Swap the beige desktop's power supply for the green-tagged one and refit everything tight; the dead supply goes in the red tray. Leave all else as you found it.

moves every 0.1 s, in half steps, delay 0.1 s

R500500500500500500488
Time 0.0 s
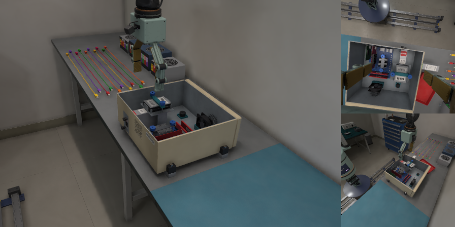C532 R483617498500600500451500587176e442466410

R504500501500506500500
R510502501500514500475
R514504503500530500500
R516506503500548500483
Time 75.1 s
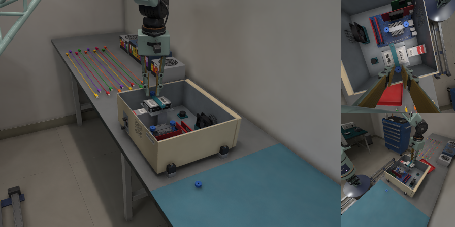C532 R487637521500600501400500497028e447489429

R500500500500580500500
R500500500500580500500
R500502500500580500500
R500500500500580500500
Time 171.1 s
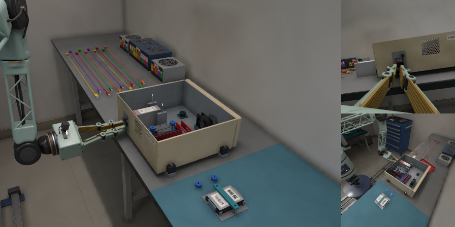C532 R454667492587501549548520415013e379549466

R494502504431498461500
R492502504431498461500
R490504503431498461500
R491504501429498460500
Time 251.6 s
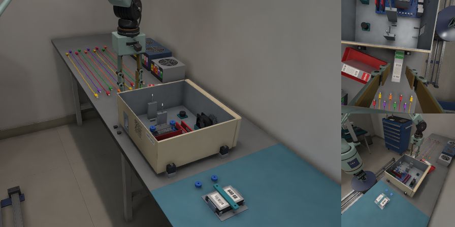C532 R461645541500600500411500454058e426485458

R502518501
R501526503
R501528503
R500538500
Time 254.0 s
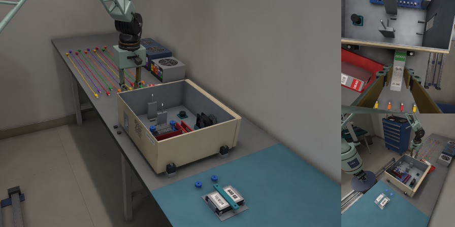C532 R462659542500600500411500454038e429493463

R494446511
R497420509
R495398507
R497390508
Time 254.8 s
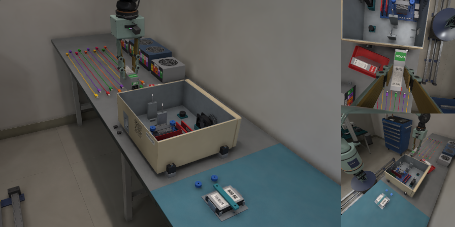C532 R460626545500600500411500454038e423478453

R515454476500516500500
R522478457499528502500
R524492451501542503500
R522498455499550502500
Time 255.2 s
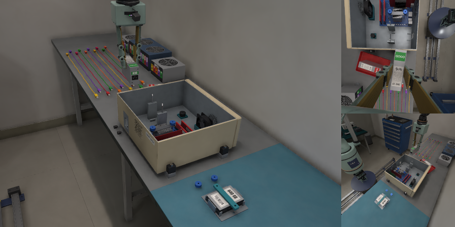C532 R462615540500600500407500464038e422471446

R521498459498552499500
R521498459496552499500
R518498460498552499500
R518498460497552501500
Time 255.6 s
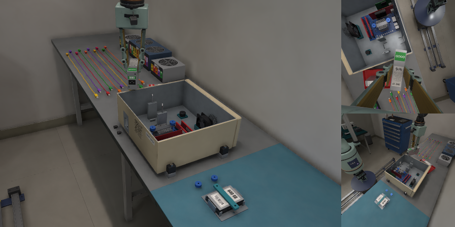C532 R467616531500600501400500502038e425467440

R520498460497552501500
R521498459497552501500
R518498460498552499500
R519498458498552499500
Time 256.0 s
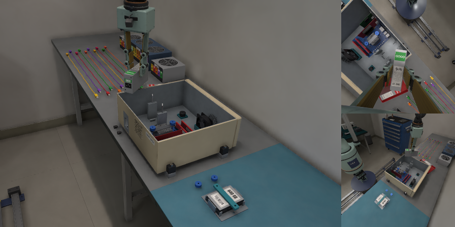C532 R471616522499600500409499541038e427464436

R520496460498552499500
R519498458497552501500
R522498455498550499500
R524498451498544499500
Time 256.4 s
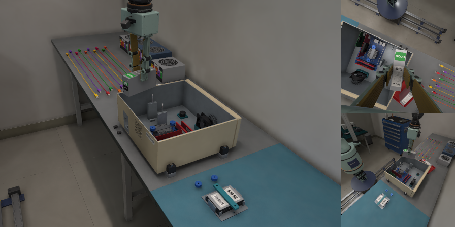C532 R475616513499600500432499573038e429461431

R519496458500530500500
R515498469498514499500
R508498484
R501498496
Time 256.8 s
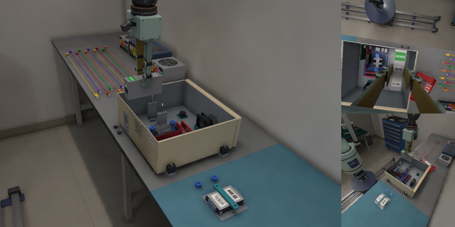C532 R480616504499600501451499587038e431458426

hold
R499498502500500500500
R500500500
R500508500
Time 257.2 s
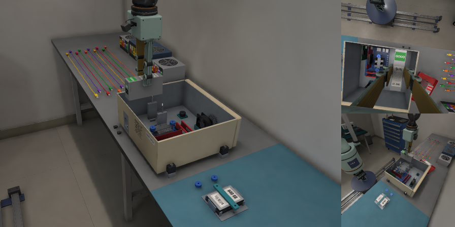C532 R480617504500600499451500587038e431458426

R500524500502500501500
R500550500
R498574499
R499590502
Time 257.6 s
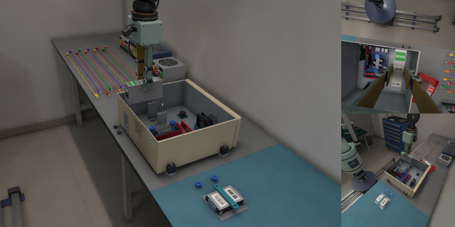C532 R480623504499600500451499587038e433460428

R498596499
R497584497
R497564497
R494542498
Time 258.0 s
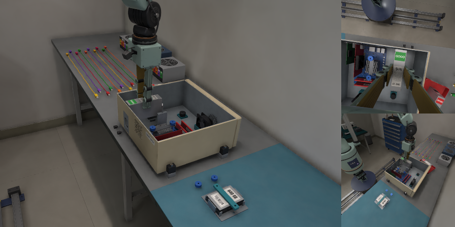C532 R479643504499600500451499587038e438470437

R494532498
R497522497
R499516497
R498512499
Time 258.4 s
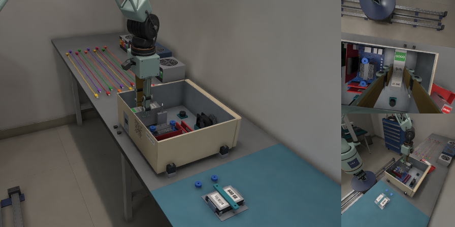C532 R479651503500600500451499587038e440474440

R499512502
R500506500
hold
hold
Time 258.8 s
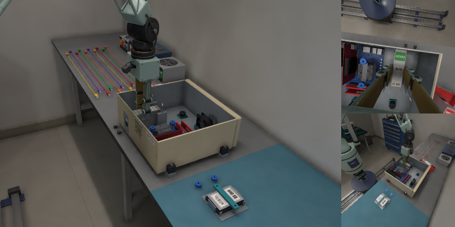C532 R479654503500600500451500587038e441476442

R498504499500500500518
hold
hold
hold
R500500500
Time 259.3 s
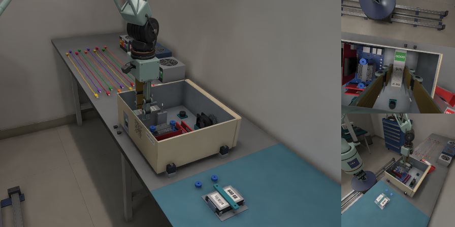C532 R478654503500600500451500587049e441476442

hold
R500492500
R500480500
R500458500
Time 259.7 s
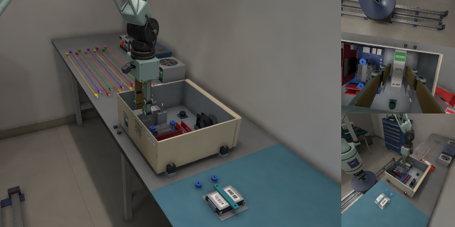C532 R478654503500600500451500587056e441475442

R502432501
R503410499500498500505
R504402495499494502500
R516418480499488502510
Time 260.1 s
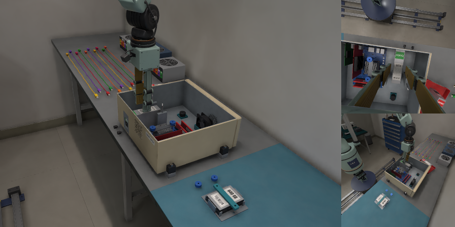C532 R479640503500600501451499587056e437468435

R532446458497482501500
R548472436497476501505
R562492420499472502500
R569500412500468500505
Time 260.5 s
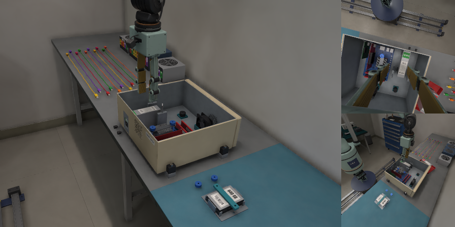C532 R485627495499600501440499580072e437460425

R570500410498464499500
R565500411498462499504
R567502411499462497500
R567502411497464497505
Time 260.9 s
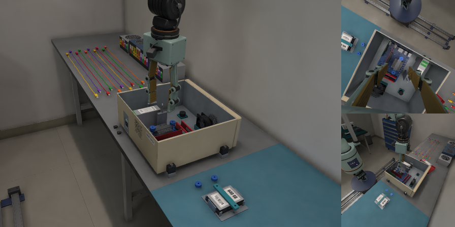C532 R499627476498600502421498561081e445457414

R567500411497464497500
R567500411496464499505
R568500409496464499500
R569500412497462497505
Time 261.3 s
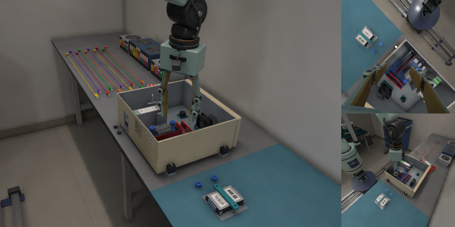C532 R514627457499600502407498537091e454456403

R567500411497462497500
R567500411497464497505
R567500411497464497500
R567504411499462497505
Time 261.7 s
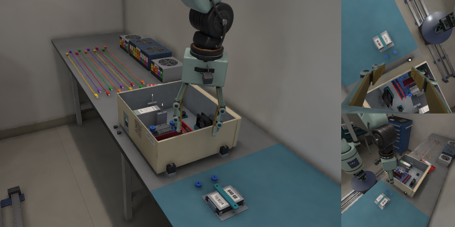C532 R528627437499600501400499510101e462456393

R567508411499462497500
R566524415497458497506
R560544426497454497500
R548570441497456497506
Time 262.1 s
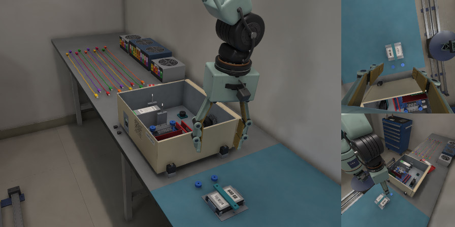C532 R542629418499600502402499480113e471458383

R532592458497464497500
R517602476497476497504
R507600492497486497500
R500580500499492497500
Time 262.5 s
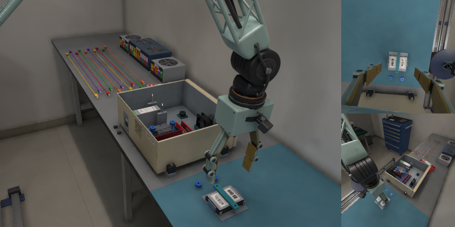C532 R550647408498600501411499454123e484469381

R499556504
R499530502
hold
hold
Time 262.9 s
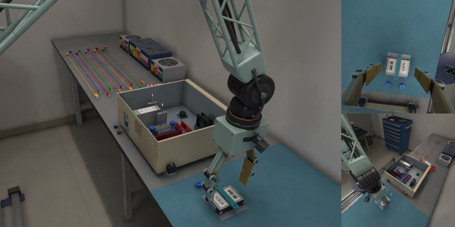C532 R550660408499600501413499451123e491477384

hold
hold
R500512500499500497500
R502524501
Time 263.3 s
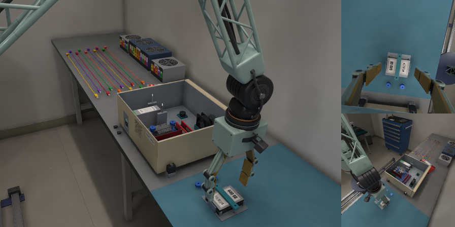C532 R550660408499600501413500451123e491477384

R502544501
R500554500500500500492
R500550500
R500530500
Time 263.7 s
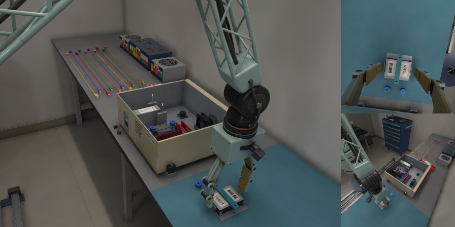C532 R550668408500600500413500451122e495482386

R500512500
hold
R500500500
R500500500501500498484
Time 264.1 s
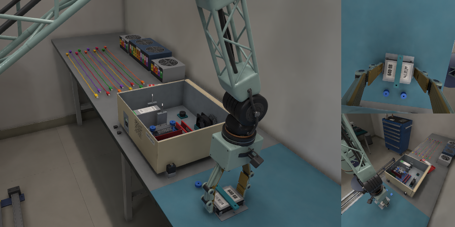C532 R550673408500600500413500451115e497485387

hold
hold
hold
hold
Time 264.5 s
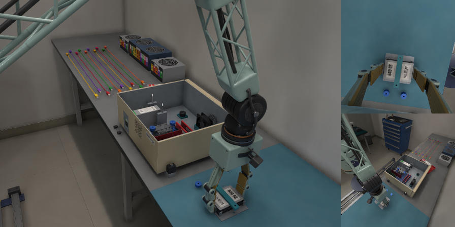C532 R550673408501600500413501451104e497485387

hold
R500500500500500500493
hold
R500500500500500500504
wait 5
R500494500
R500488500
R500472500
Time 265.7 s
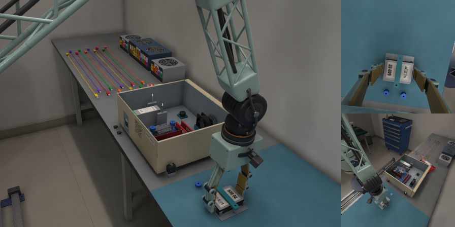C532 R550672408501600500413501451104e496485387

R500460500
R498442499
R500432500
R497416501
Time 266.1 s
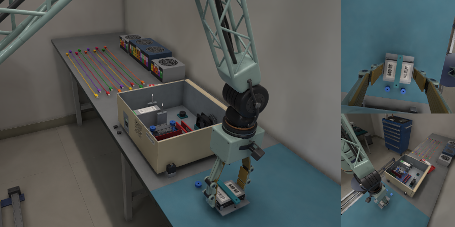C532 R550665408501600500413501451104e492479385

R498408506
R490402516
R484404526
R477418541497500501500
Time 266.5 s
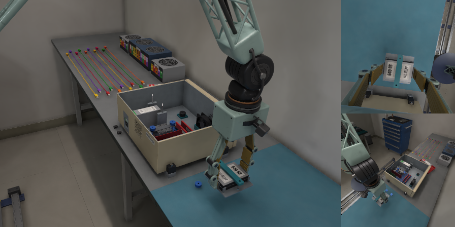C532 R549646410501600501413501451104e482467382

R471434553
R463452570
R455464580
R450480588
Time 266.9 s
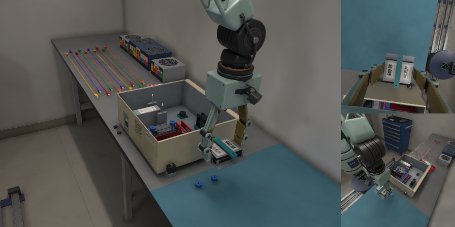C532 R543631421501600499413500451104e471460386

R446490593
R448498594
R448500594
R448500594504500501500
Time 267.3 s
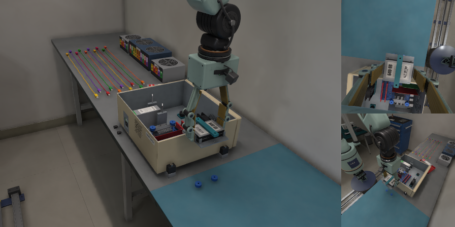C532 R532628440501600498413500451104e463459396

R445498595
R446498593
R446500593
R448500594
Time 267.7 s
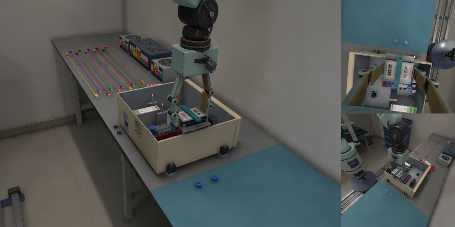C532 R521628461502600498413501451104e456460408

R448498594
R448498594
R446498593
R446500593
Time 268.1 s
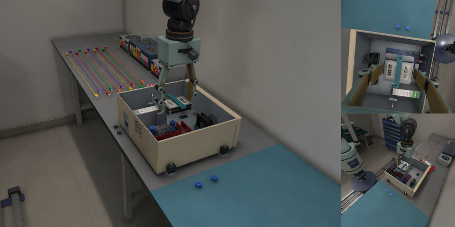C532 R509628481501600498413500451104e450463419

R449500590
R455500580
R461500569
R469504557504500499500
